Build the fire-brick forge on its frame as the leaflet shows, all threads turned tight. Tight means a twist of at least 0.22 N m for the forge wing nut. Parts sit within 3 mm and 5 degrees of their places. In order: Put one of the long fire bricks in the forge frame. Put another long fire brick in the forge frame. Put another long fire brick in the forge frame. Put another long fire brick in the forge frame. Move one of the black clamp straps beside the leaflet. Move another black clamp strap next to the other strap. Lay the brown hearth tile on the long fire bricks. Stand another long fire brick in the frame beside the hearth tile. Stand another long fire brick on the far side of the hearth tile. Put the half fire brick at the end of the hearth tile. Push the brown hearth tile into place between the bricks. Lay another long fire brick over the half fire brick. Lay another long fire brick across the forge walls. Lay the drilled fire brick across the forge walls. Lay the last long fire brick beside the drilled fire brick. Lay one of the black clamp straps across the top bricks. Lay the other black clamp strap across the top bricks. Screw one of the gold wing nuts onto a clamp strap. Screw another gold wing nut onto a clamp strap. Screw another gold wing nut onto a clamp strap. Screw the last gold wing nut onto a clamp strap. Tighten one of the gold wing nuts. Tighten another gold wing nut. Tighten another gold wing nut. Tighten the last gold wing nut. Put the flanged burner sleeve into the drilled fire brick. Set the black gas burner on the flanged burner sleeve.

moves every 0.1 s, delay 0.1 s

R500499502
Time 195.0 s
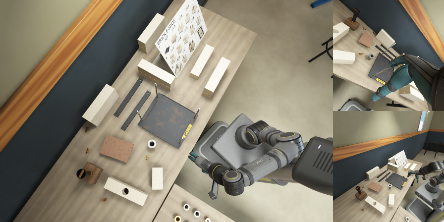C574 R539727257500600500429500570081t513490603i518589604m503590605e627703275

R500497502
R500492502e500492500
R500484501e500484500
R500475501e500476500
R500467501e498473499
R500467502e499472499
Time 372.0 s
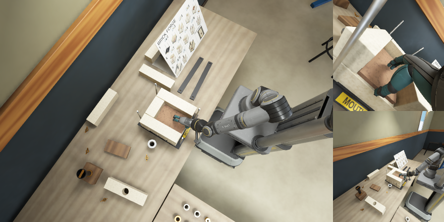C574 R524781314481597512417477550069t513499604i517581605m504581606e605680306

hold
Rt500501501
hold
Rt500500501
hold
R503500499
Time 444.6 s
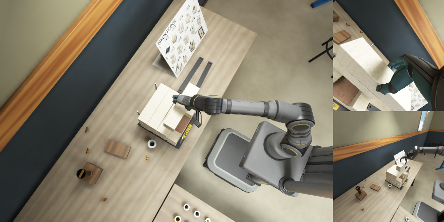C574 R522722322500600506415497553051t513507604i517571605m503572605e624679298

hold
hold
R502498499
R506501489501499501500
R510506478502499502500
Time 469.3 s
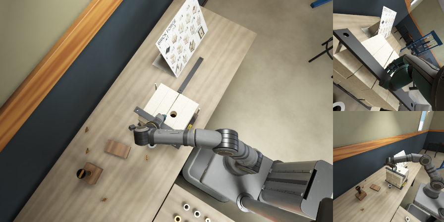C574 R496745306507600497554498584024t513520604i518556605m504557605e558685276

R501500500
hold
hold
R500500501
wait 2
R501498501500499500500
R501496501500497500500
R501495501
hold
R500497501
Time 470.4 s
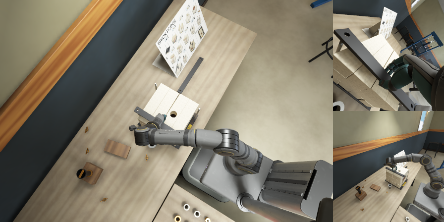C574 R496745306508600498553498585024t513520604i518556605m504557604e558685276

hold
R501499501
R501499501
R501499501
R500499501
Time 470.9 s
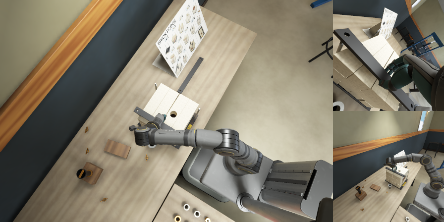C574 R496745306508600498552498585024t513520604i518556605m504557604e558685276

R500499500
R500499499
R501498499
R502498500
R502499501
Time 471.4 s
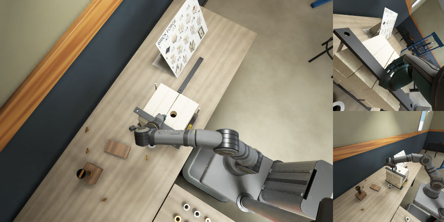C574 R496746306507600498552498585024t513520604i518556605m504557604e558685276

hold
R501499501
hold
hold
R500502501
R500506501
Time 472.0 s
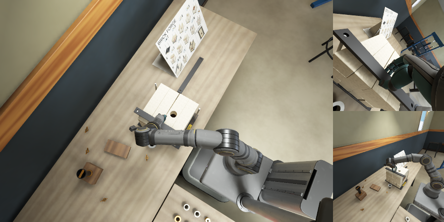C574 R496746306507600498552498585024t513519604i518556605m504557604e558685276

R501509501
R501510501
R501508501500500501500
R501505501
R501502501
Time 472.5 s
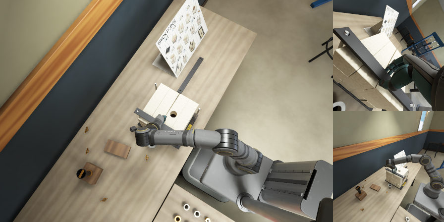C574 R496750306507600498552498585024t513519604i518556605m504557604e558685276

hold
hold
hold
R501499500t501518495i500489497m500494498
Rt500506499i500496499m500498499
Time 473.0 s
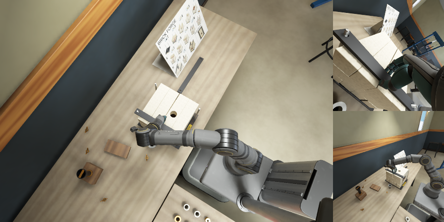C574 R496751306507600498552498585024t513519604i518556605m504557604e558685276

Rt500499500i500501500m500501500
Rt500499500m500501500
Rt500499500i500502500m500502500
Rt500498500i500502500m500502500
R500500501t500495500i500506500m500505500
Rt500491500i500511500m500511501
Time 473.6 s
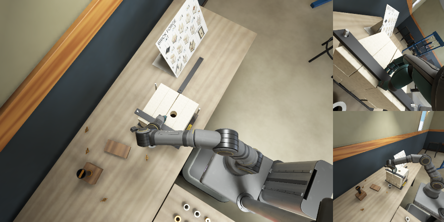C574 R496751306507600498552498585030t513517605i518559606m504560605e558685276

Rt500491500i500511500m500511501
Rm500507500
hold
hold
Rm500501500
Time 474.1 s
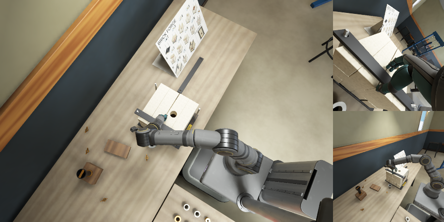C574 R496751306507600498552498585052t513507605i518571606m503571605e558685276

Rt499500500
R500497501500499500500
R500483501500497500500
R501468502500493500500
R505458508500487501500
R510458517500481501500
R517471531500477501500
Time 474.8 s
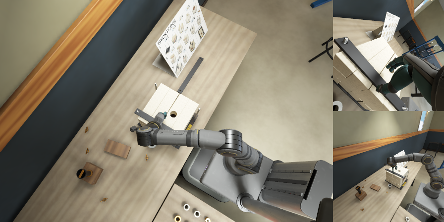C574 R497742307506600498544499590052t512507605i518571606m503572605e560683275

R523485544501476501500
R527499553500475501500
R530507559500475501500
R532512562500475501500
R533515563500475501500
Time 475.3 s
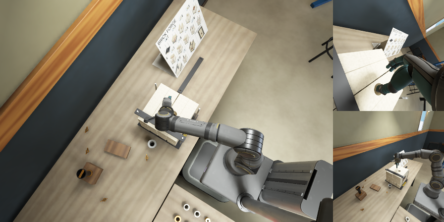C574 R506738325505600500512499599052t512507605i518571606m503572605e575675274

R534517564500475501500
R534518564500475502500
R533519565500476502500
R533520565500476502500
R533522564500476501500e509507530
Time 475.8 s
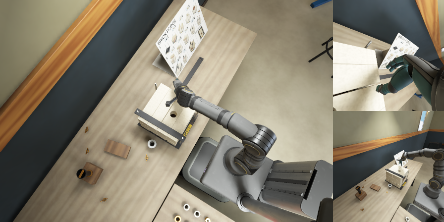C574 R520745350503600501478500598052t512507605i518571606m503572605e583674276

R533523564501476501500
R532525563501476501500
R532526563500476501500
R532529562500476501500
R531533561500476502500
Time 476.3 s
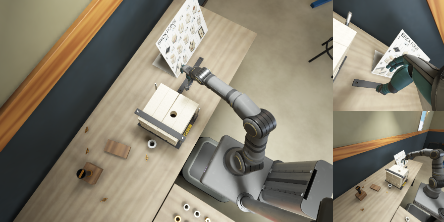C574 R532755375502600501448500585052t512507605i518571606m503572605e587678291

R530538557500476502500
R528544552500477502500
R523553542500479501500
R516561530500482501500
R509567517500486501500
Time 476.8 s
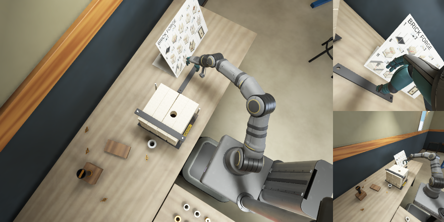C574 R543770395500600500426500567052t512507605i518571606m503572605e599697314

R504568508500489500500
R501561502501492500500
R500550500501494500500
R500533499
hold
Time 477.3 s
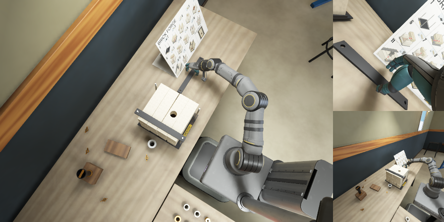C574 R545796399499600500416499554052t512507605i518571606m503572605e602715324

hold
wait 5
R499500499
hold
hold
R499499500
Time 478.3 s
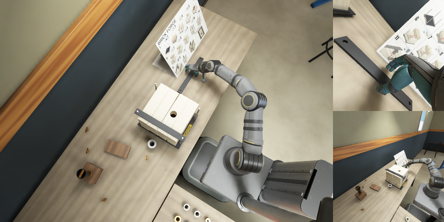C574 R545799399499600501416499554052t512507605i518571606m503572605e602718325

hold
hold
R499506500t500503500i500498500m500497500
R499513501t500505500i500496500m500495500
R499515501m500495500
R499512501t500505500i500496500m500495500
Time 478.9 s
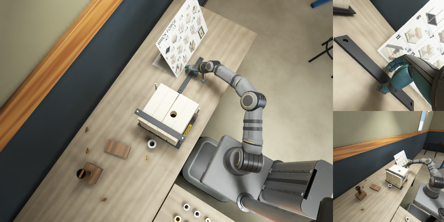C574 R545801399499600501416499554046t512510605i518569606m504568605e602719325

Rt500504500i500495500m500495500
Rt500504500i500494500m500495500
Rt500504500i500494500m500495500
Rt500504500i500494500m500495500
Rt500504500i500493500m500495500
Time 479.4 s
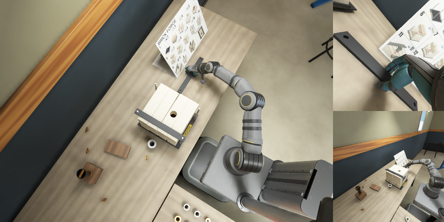C574 R545803399499600501416499554033t513516605i518561606m504561605e602721326

Rt500504500i500498500m500500499
Rt500505500m500501500
Rt500503500i500495499m500498500
Rt501511497i499488497m500494499
Rt502519494i499483495m500491498
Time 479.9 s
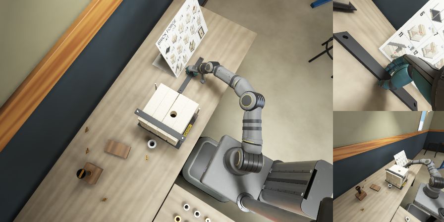C574 R545803399499600501416499554027t513519605i518559606m504559606e602721326

Rt502522492i499482494m500492497
Rt502523492i499482494m500492497
Rt502523493
hold
R500500500
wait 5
R500490499
R500478499499502500500
R500458500500504500500
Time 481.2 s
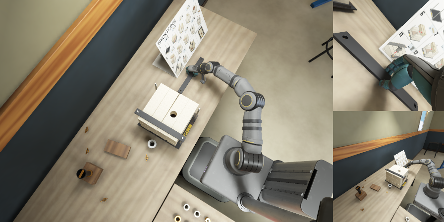C574 R545803399500600501416499554024t513519604i517556605m503557605e602721326

R500441500500507500500e501461487
R499427498500510500500e500453482
R498423495500513500500
R495423488500517500500
R491428480500521500500
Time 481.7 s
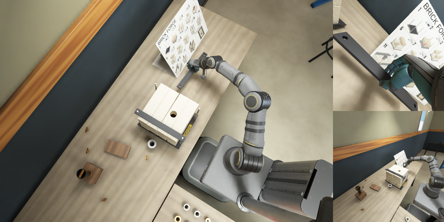C574 R544782399500600500421499562024t512519604i517556605m503557605e602707321

R487435472500524500500
R486442467500525500500
R485448465500525500500
R484452464500526500500
R484456463500526500500
